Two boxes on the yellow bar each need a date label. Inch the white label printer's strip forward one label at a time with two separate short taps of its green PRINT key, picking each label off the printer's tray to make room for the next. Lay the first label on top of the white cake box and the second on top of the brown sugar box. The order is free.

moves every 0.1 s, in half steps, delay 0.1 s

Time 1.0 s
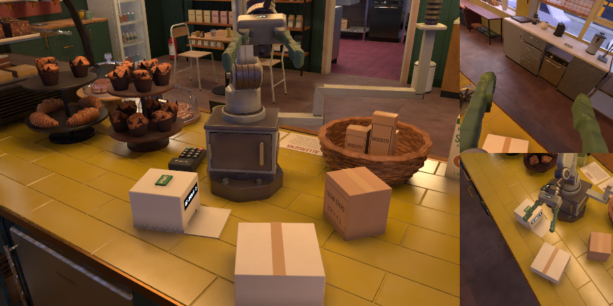C525 R511538413494530405400501506100

hold
R500502503503498503500
R499504507507494504500
R499508513515486508500
R497514521525476514500
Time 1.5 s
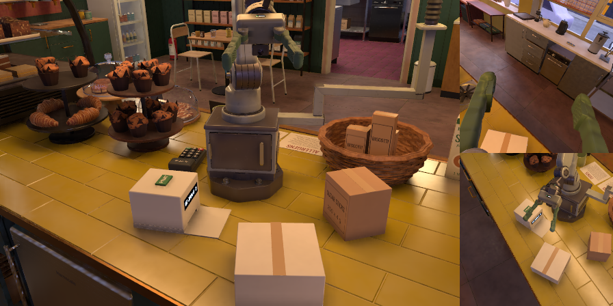C525 R511539415498535406400498501100

R493518526529474515500
R494514522522476511500
R498512517515478508500
R500510516513480506500
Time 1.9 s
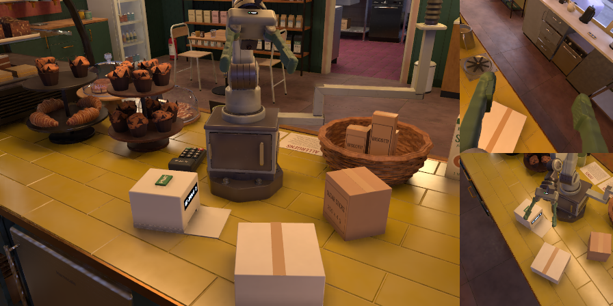C525 R510542419511551414402490482100

R497512516515480508500
R493518520519472509500
R491526532522458511500
R488530538523446510500
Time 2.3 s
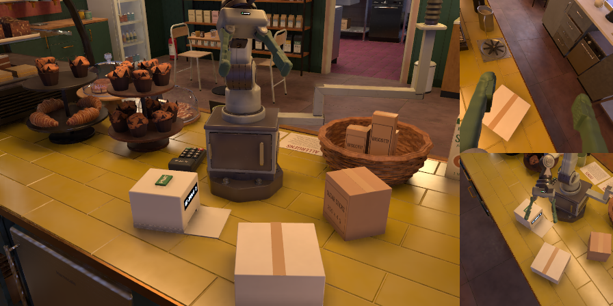C525 R509546424525563426410488459100

R487534539522442509500
R484538539519440506500
R483540541514438505500
R481540539511438502500
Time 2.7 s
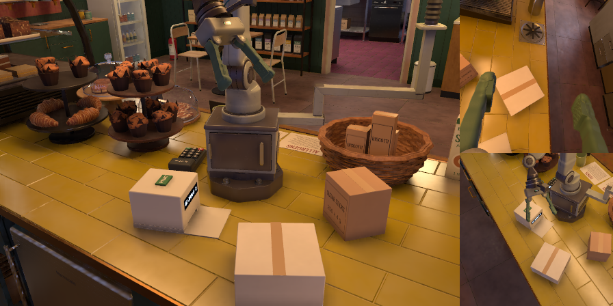C525 R506554433549573452437491423100

R480542541510438498500
R477544544508436497500
R476546545507436498500
R473548546507438498500
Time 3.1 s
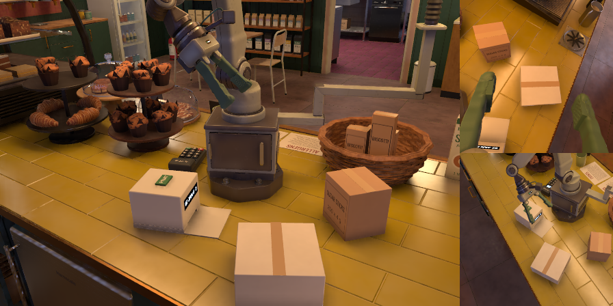C525 R501563442565574484479497402100

R470548546505438497500
R469546547505438497500
R468546549505438497500
R465546546505438497500
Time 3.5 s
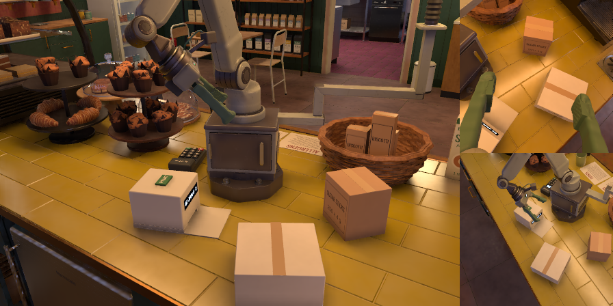C525 R494574452567572519526502403100

R463546545505438497500
R460546542504438498500
R460546539503438500500
R460546537504436501500
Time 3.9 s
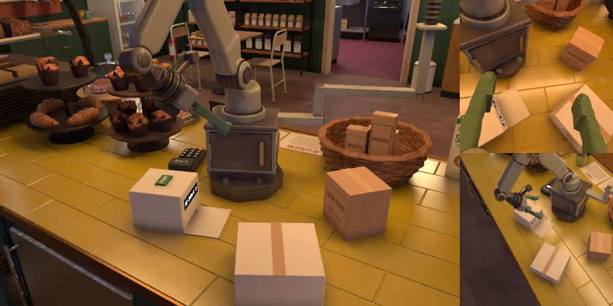C525 R486584462552570549566503425100

R458546532504436501460
R456546528503438503460
R458544527503438503460
R459544525503438503460
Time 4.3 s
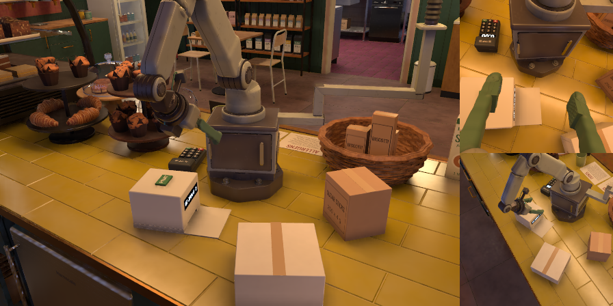C525 R477594468522568570593506464067

R456544523502438504460
R457540521502438504460
R457538521504438504467
R457536518504438504500
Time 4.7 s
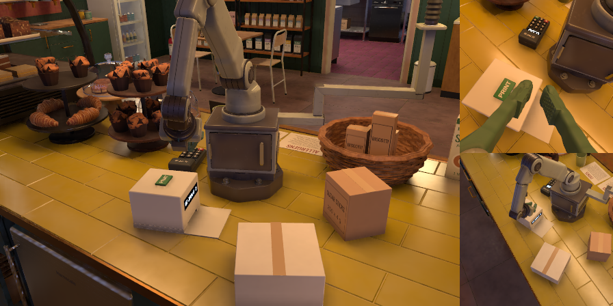C525 R468602473491567574600508505002

R457536518504438501500
R459534517506438500500
R459532517507438501500
R461532514507438498500
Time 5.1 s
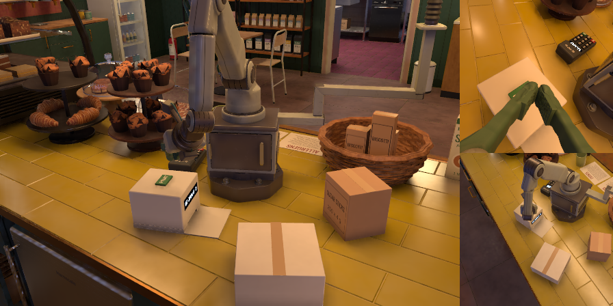C525 R458611478454563562584508554000

R467534511508440494500
R472534507507446493500
R479536503504454493500
R487534499501468493500
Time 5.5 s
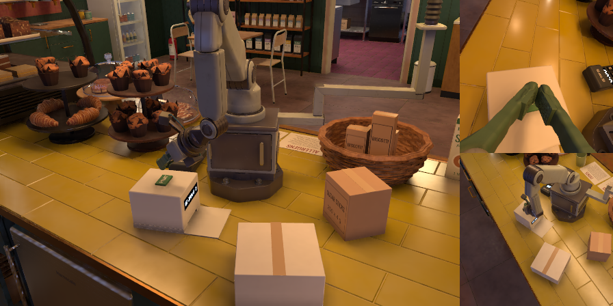C525 R452618479435563543556501583000

R493528499498484496500
R497518500499494499500
hold
hold
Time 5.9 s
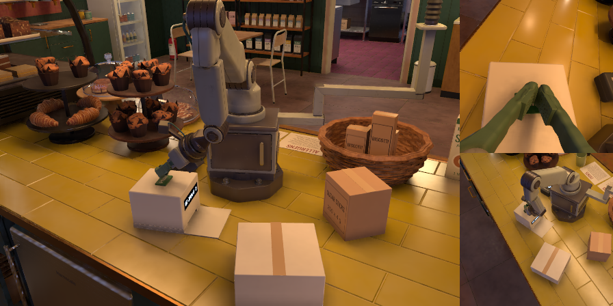C525 R451622480433564537549500587000

hold
R499502499
R499506499
R501508499
R503508500
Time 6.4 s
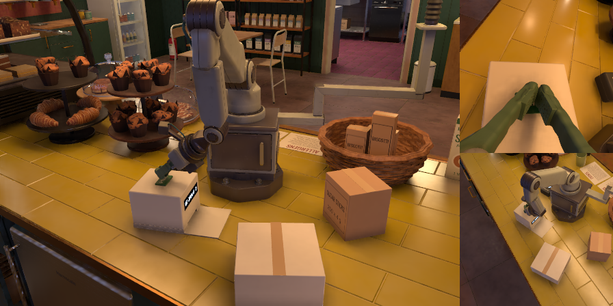C525 R451623479433564537549500587000

R501508501
R500508500
R500508500
R500510500
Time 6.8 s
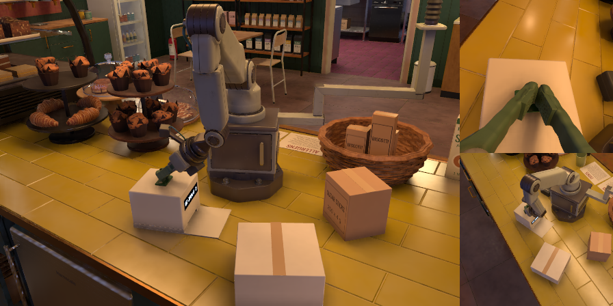C525 R451625479433564537549500587000

R500512500
R500500500
hold
hold
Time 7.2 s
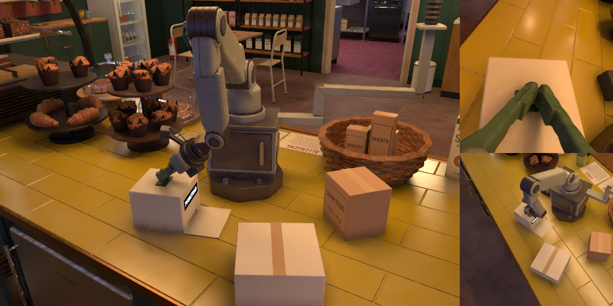C525 R451625479433564537549500587000

hold
R500500500
hold
R500496500
R500484500
R504476498501498501500
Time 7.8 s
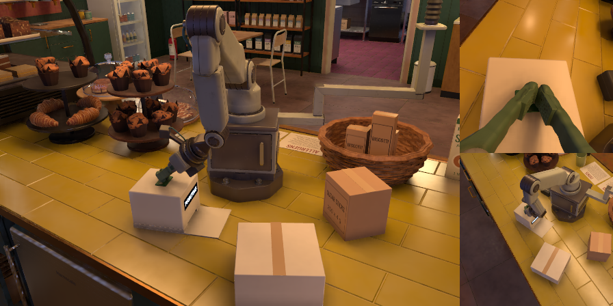C525 R451624479433565537549500587000

R512478495
R528486490500496503520
R553492480500490503500
R572500473499486501500
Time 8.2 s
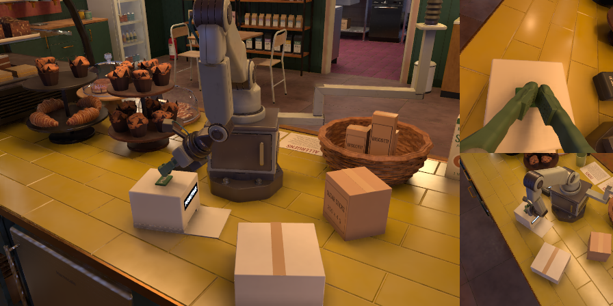C525 R456620478431563536547500589005

R582512474499484501500
R578530481497482500500
R563550486499484499500
R545568492500486497500
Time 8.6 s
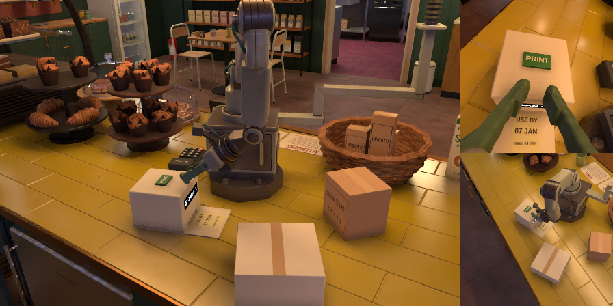C525 R472624473427563526535502594020

R527582497503488497500
R513584501503490497500
R504572501501492496500
R501556501500494497500
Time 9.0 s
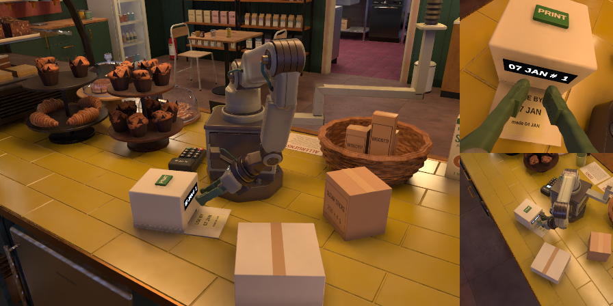C525 R477641472425563521527500596020

R501538501
R500522500
R500510500
hold
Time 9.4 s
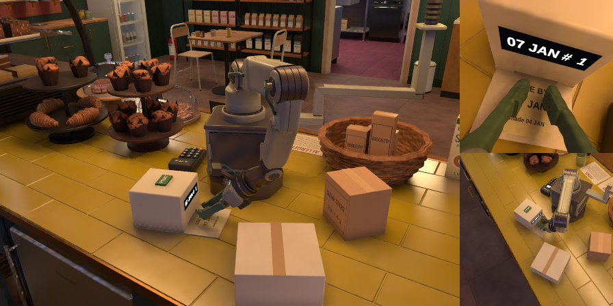C525 R478649472425564519525500597020

hold
hold
R500502500
R499506499501498499500
R500508497
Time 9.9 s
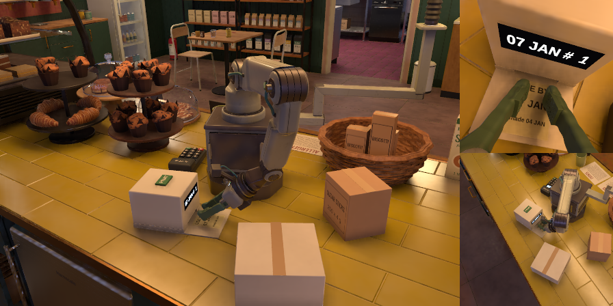C525 R478649472426564519525500597020

R500508497
R501506499
R500504500
hold
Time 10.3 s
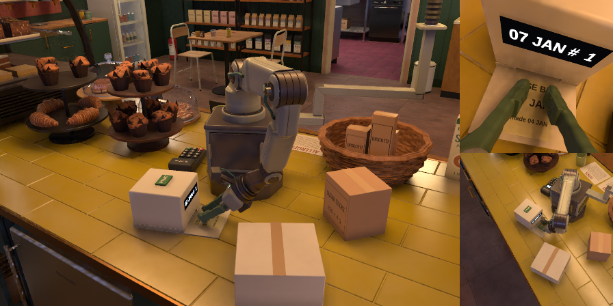C525 R478651472426564519524499597020

R500502500
R500502500
hold
R500502500
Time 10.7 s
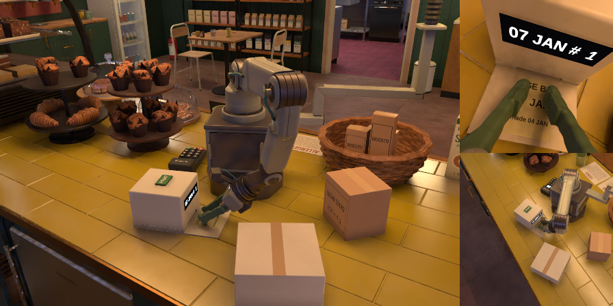C525 R478651472426564519524499597020

hold
R500502500
hold
R500502500
hold
R500500500
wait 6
R500502500
R503502500
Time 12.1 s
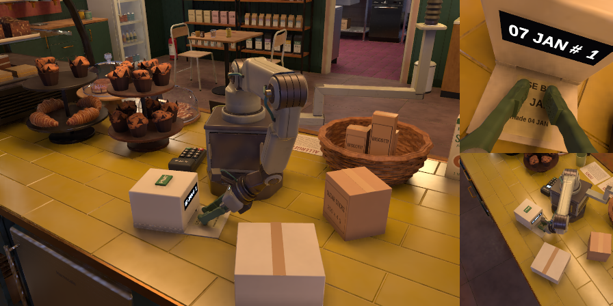C525 R478652472426564519524499597020

R504502498
R507502498
R508502497
R508502497
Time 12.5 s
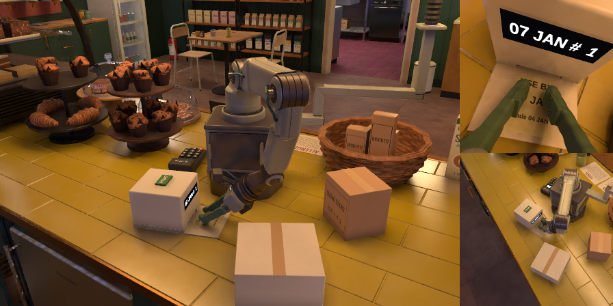C525 R479652471426564519524500597020

R508502497
R508502497
R507502498
R508502499
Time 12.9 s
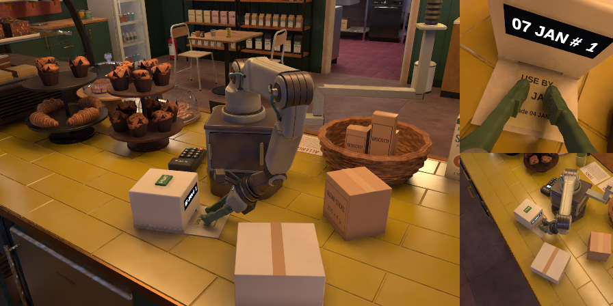C525 R480652471426564519524500597020

R510502498
R508502497
R507502498
R507502498
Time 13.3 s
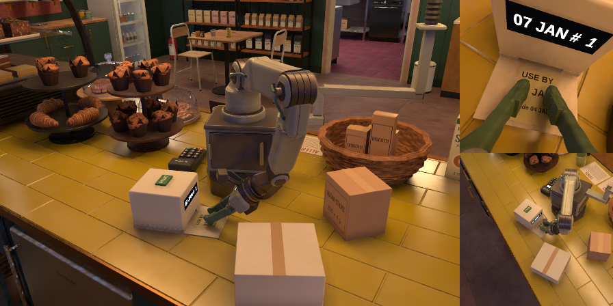C525 R482652471426564519524500597020

R508502497
R507502498
hold
hold
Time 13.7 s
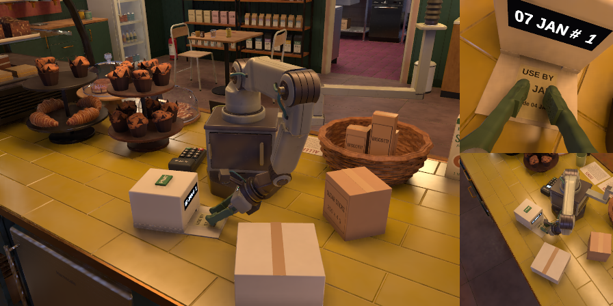C525 R483652470426564519524500597020

R500498500
R500496500499500499540
R497496500500502500540
R493498502500504500540
R492500501499504501525
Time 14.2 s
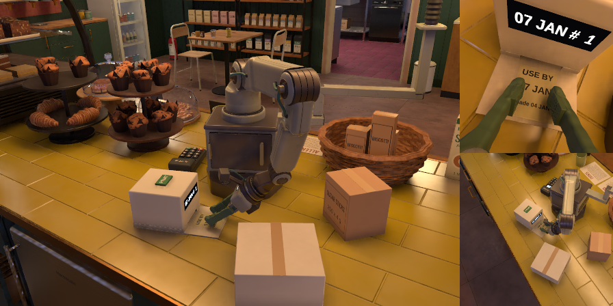C525 R482651470426565519525500597050

R492500501499504501500
R496500502500504500500
hold
hold
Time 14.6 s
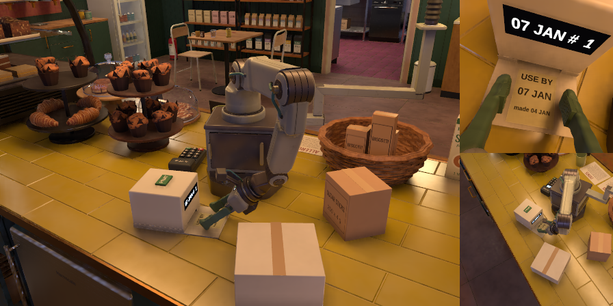C525 R481651471427564521528500596066

hold
R500502500500496500500
R500504500500494500500
R500504500
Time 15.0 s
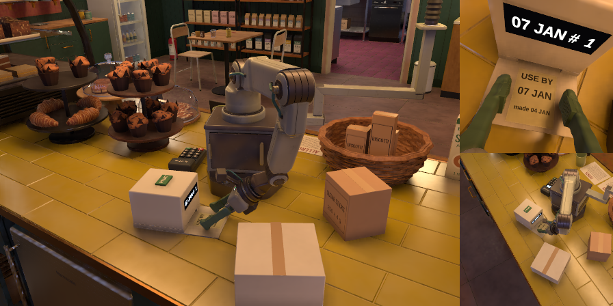C525 R481652471426564520526500597066

R500504500
hold
R500500500
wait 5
R500500500500500500487
hold
hold
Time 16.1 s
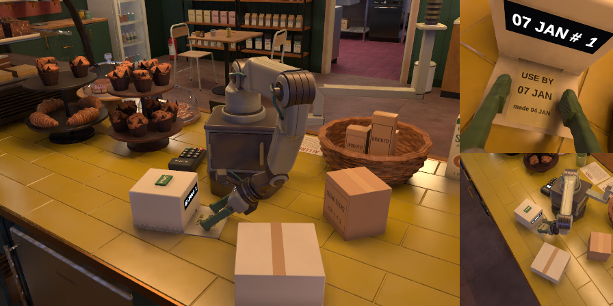C525 R481652471426564519525500597063

hold
hold
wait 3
R504500498
R507500498
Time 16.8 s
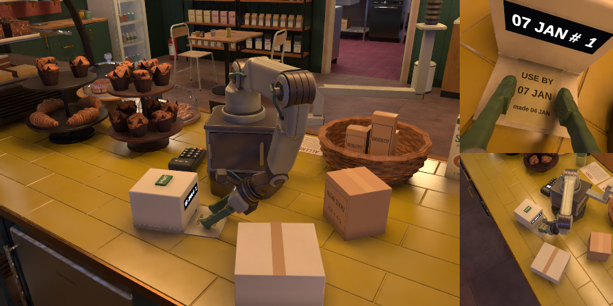C525 R481652471426564519525500597053

R508500497
R508500497
R508500497
R507500498
